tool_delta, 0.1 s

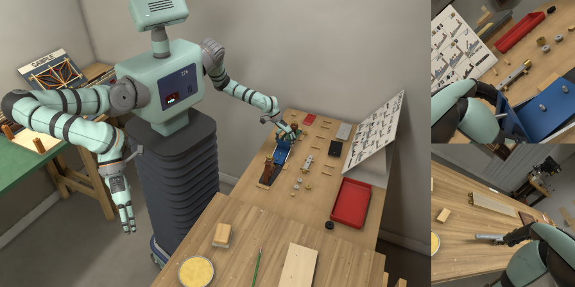R -251 661 532, 0 100 0, 29 0 -96, 81, tips 13 -10 103, 18 89 104, 3 90 105. L 288 1015 1231, -4 99 -13, -89 3 46, 52, tips 13 -7 105, 20 -72 106, 6 -72 105. Base. Camera 1081, -3 63 77, 100 5 0

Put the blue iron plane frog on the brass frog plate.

R499500500500500500500 L500500499500501500501t500501500i500499500m500499500
